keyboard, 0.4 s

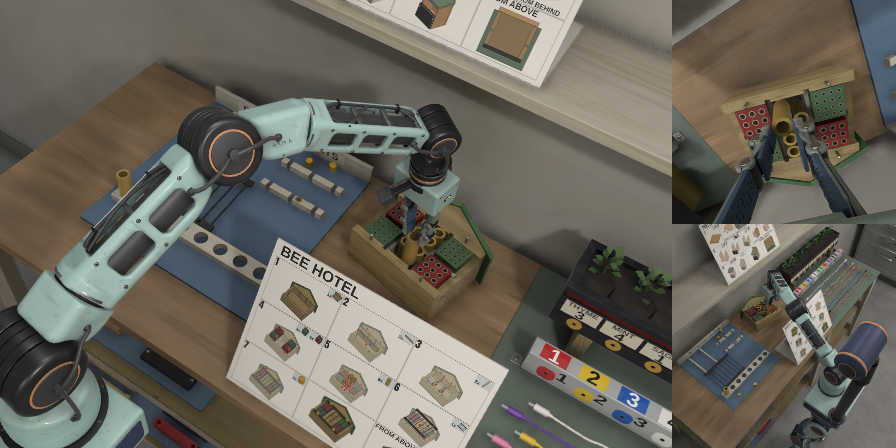R 251 1030 825, 9 99 9, -71 0 71, 26. Base. Camera 1201, 7 78 63, 100 -9 0

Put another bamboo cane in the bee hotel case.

> f29 x10
